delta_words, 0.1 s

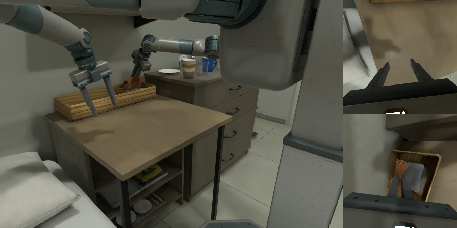R -229 273 1287, -43 80 41, 58 60 -56, 11. L -255 278 772, 18 97 18, 71 -26 66, 75. Base. Camera 1160, 0 37 93, 100 1 0

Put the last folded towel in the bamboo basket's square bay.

R right 12 down 19 near 11 tipnear 4 tipright 4 close 2 L right 0 tipaway 0 B500500500
